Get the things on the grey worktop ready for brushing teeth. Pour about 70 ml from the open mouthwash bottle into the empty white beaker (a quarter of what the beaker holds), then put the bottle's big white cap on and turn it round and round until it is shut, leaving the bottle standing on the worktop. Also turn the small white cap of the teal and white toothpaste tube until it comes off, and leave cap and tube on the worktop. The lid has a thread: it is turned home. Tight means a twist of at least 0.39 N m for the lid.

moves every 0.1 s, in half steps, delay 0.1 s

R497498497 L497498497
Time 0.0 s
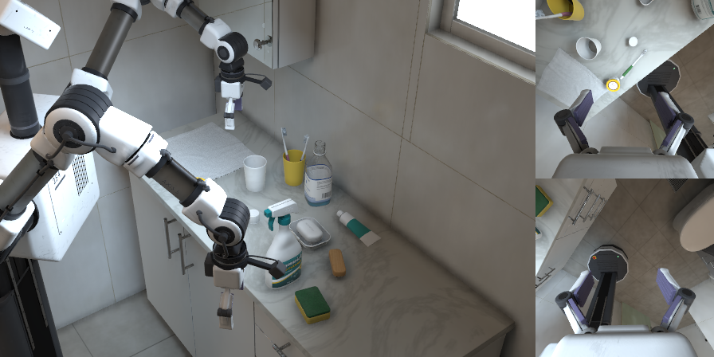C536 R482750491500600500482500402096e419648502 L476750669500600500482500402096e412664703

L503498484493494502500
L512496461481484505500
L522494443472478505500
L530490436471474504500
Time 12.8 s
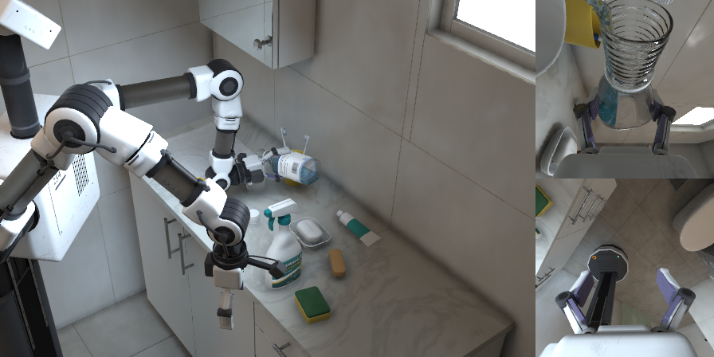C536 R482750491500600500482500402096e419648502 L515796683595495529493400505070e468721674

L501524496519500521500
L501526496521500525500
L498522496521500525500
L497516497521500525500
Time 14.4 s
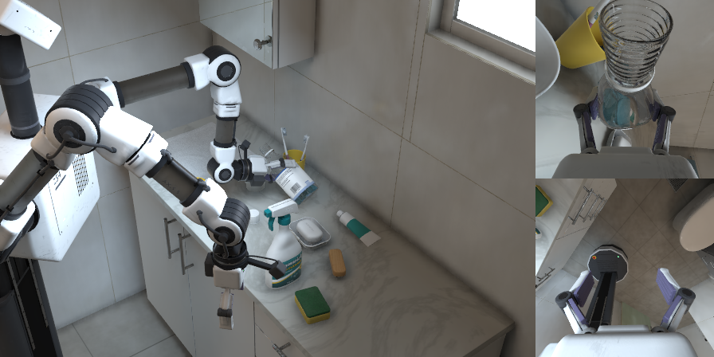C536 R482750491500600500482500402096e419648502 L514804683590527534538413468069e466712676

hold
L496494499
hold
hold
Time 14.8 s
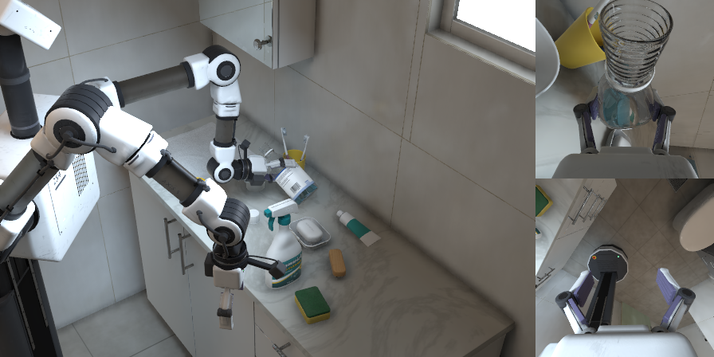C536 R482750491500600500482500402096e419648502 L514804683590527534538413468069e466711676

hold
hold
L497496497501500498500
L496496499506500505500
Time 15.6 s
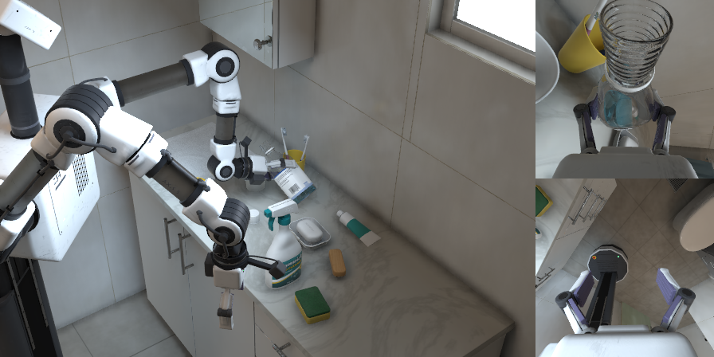C536 R482750491500600500482500402096e419648502 L514804683587533536546421460069e465709677

L491488505522500526500
L492486504524500528500
L493486502524498528500
L498484496522498526500
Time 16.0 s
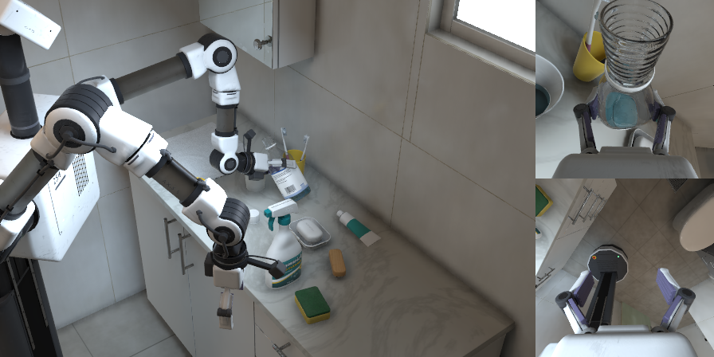C536 R481750491500600500482500402096e419648502 L512802684581542542558436450069e464703678

L504486493524500528500
L513486487524500528500
L518488484524500528500
L524488478524498528500
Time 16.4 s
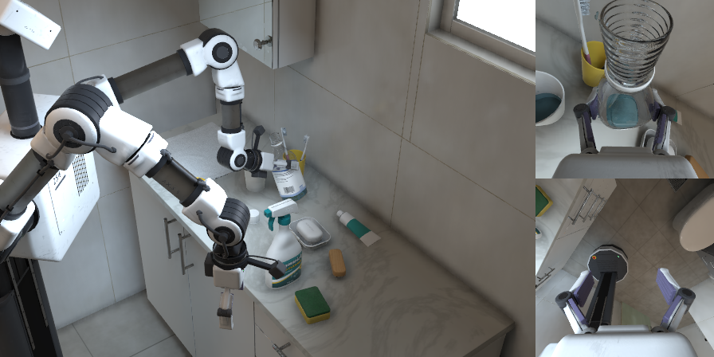C536 R482750491500600500482500402096e419648502 L514800684572549549569458441069e465697671

L525490476524498528500
L526490475524500528500
L523496475522500526500
L519514480519500521500
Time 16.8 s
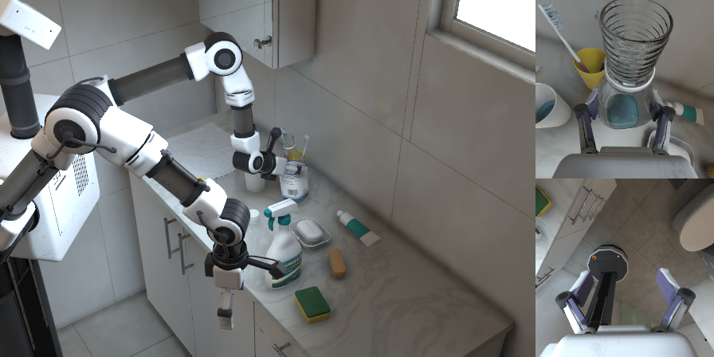C536 R482750491500600500482500402096e419648502 L520799679560554560576487436069e469693657

L514534483513500516500
L508538491506500508500
L501530496
L496514499
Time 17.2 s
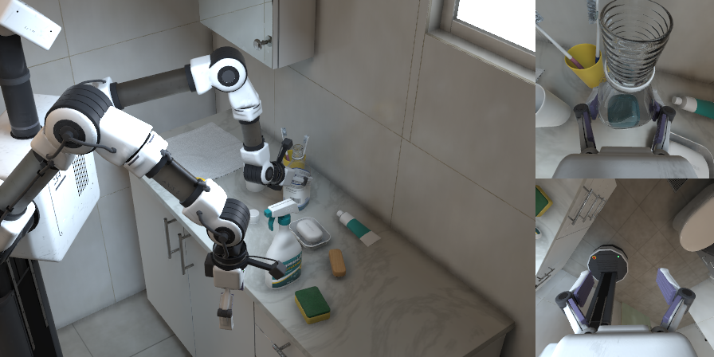C536 R482750491500600500482500402096e419648502 L523805677554554564577500436069e473699647

hold
L496498499
hold
hold
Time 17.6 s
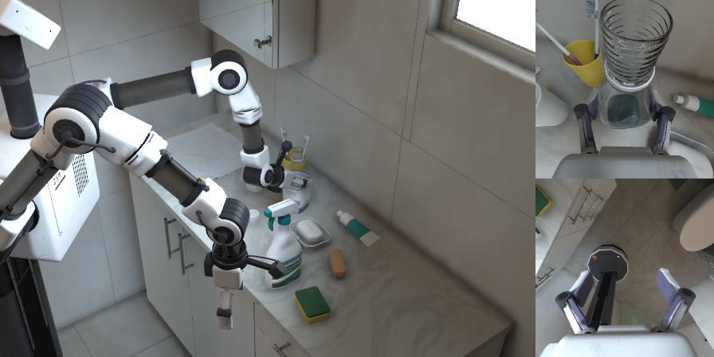C536 R481750491500600500482500402096e419648502 L522807677554554564577499436069e473701646

L497498500502500501527
hold
hold
hold
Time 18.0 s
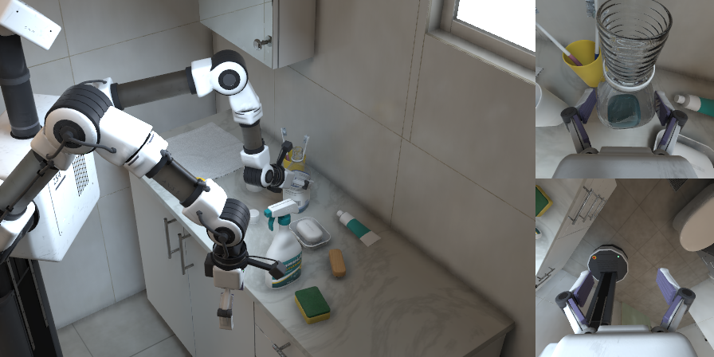C536 R482750491500600500482500402096e419648502 L522807677554554564577500436096e473701646

hold
L498498499
L492492491
L484480476498500499500
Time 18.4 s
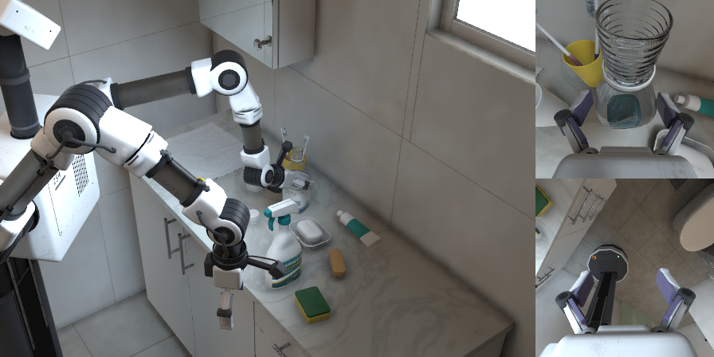C536 R481750491500600500482500402096e419648502 L522807677554554564577500436096e473701646

L472464459
L460452448
L457436449
L461416460
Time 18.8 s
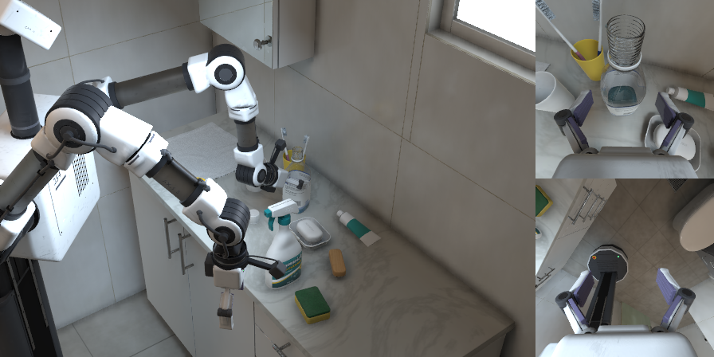C536 R482750491500600500482500402096e419648502 L517800668554555564576499436096e472694641

L477418465497504500500
L497442466487512500500
L515466463477518502496
L524478462472522503500
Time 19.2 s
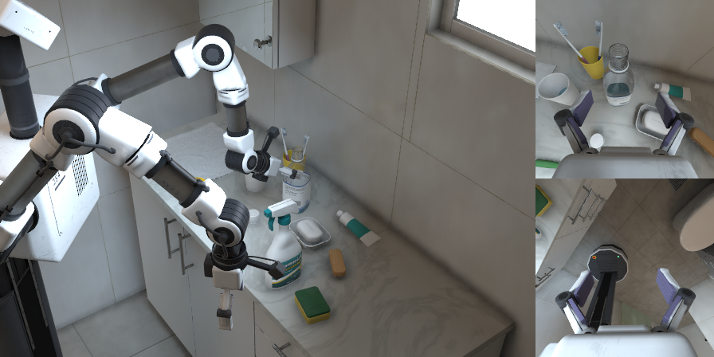C536 R481750491500600500482500402096e419648502 L513787662557556560574497433096e466679637

L525490458472524503497
L520502454471526504500
L516510453469528506500
L509512455470528508500
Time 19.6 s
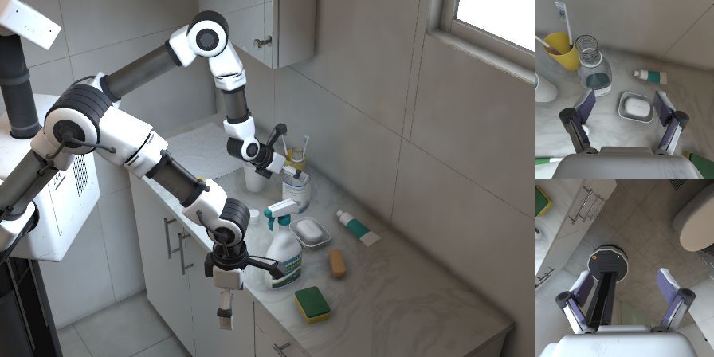C536 R482750491500600500482500402096e419648502 L518785653563567539563485424090e463673642

L500514456473528511495
L495514456474528512500
L489516457474530515500
L484514460476530516500
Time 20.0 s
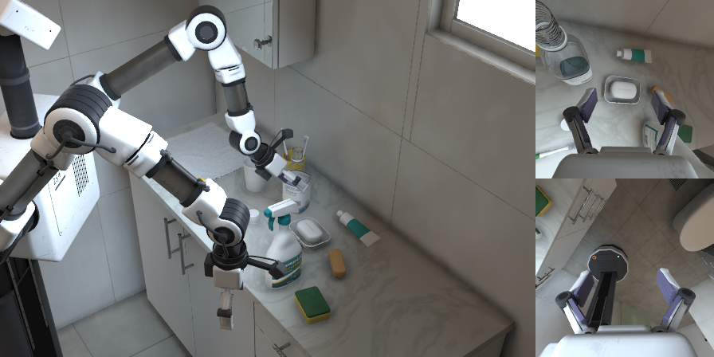C536 R481750491500600500482500402096e419648502 L519788643562577511548473417085e461672649

L476516467479530519495
L468516473482528522500
L461518481485528524500
L458518488488528524497
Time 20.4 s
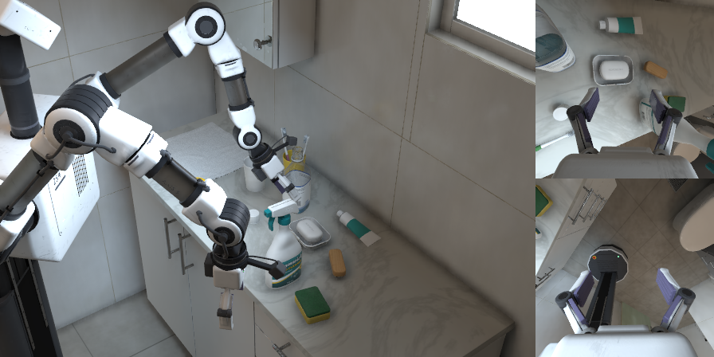C536 R482750491500600500482500402096e419648502 L514792637551585489536467413080e460672656

L456518500494528523495
L454516508496526523500
L454516514501522521500
L455516520505520519500
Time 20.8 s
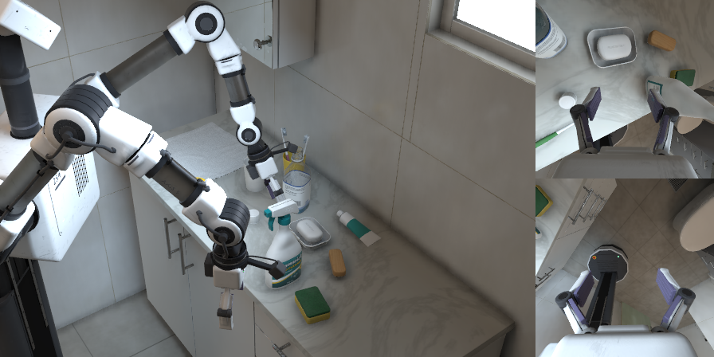C536 R482750491500600500482500402096e419648502 L506796636534591477524468409075e459674664

L455516525507518519496
L455516533510518519500
L454522543515518520500
L454528553519518521500
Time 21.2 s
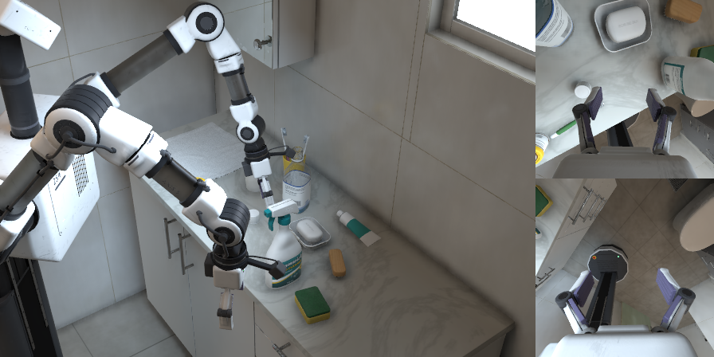C536 R482750491500600500482500402096e419648502 L499800642519596478515475404071e458676669

L457540561523518519496
L461552566527518517500
L470560558527516515500
L480562543522514511500
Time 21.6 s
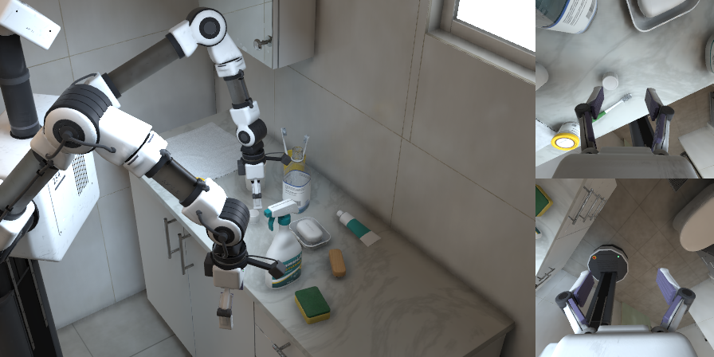C536 R481750491500600500482500402096e419648502 L492808653506599490506489401067e459682674

L486548523515510507500
L491524508
hold
hold
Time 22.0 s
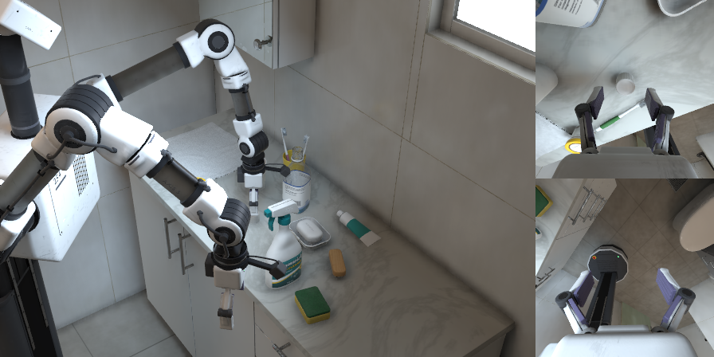C536 R482750491500600500482500402096e419648502 L489818659500600500499500400067e463689671

L496496499
hold
R498500499
hold
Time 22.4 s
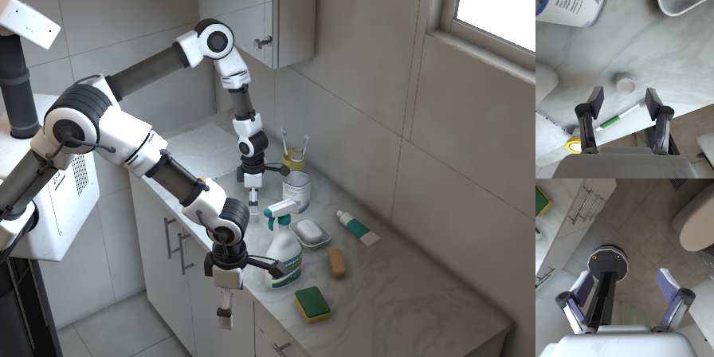C536 R481750491500600500482500402096e419648502 L489817659500600500500500400067e463689671

hold
hold
hold
L493498499
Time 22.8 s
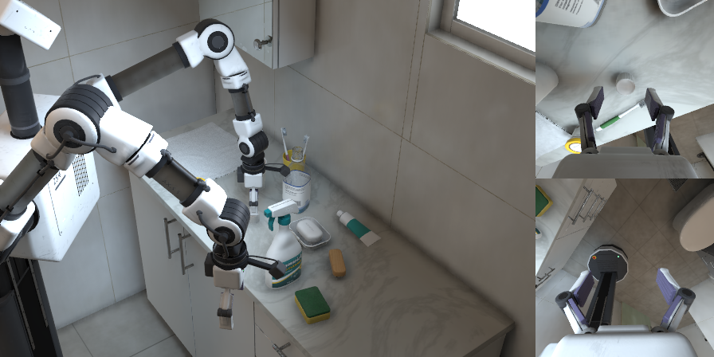C536 R482750491500600500482500402096e419648502 L489817659500600500500500400067e463689671

hold
hold
hold
L494514498
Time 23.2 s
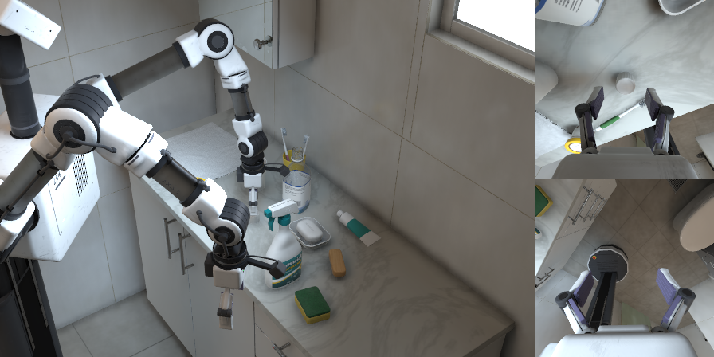C536 R482750491500600500482500402096e419648502 L489817659500600500500500400067e463689671

L493532496
L494542495
L495540496
L494532498
